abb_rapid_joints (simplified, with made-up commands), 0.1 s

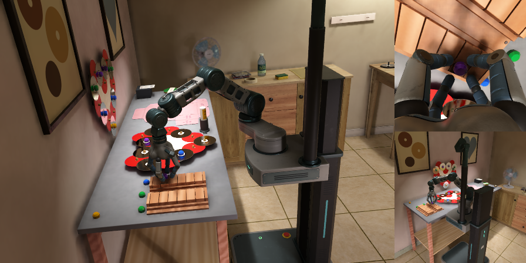R joints 68 -97 44 74 0 62 45, 540 83 45, 0 0 -100, 96 -26 0, 42, tips 0 -31 157, 30 0 157, 0 31 158, -30 0 157. Torso joints 584. Base. Camera 390 1329 793, -1 -91 -41, -100 5 -9
MoveAbsJ [67.5,-97.1,44.2,74.1,0.0,61.5,44.9], v10, fine, tool0;
g_MoveTo 42.4;
Set_thumb [0.0,-30.7,157.4];
Set_index [30.1,0.0,157.1];
Set_middle [0.0,30.7,157.5];
Set_ring [-29.9,0.0,157.4];
Set_torso [583.7];
Set_base [0.0,0.0,0.0];

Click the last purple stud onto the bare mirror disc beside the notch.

g_MoveTo 32.6;
Set_thumb [0.0,-25.7,157.4];
Set_index [26.1,0.0,157.1];
Set_middle [0.0,25.7,157.5];
Set_ring [-24.9,0.0,157.4];
Set_base [0.2,0.0,0.0];
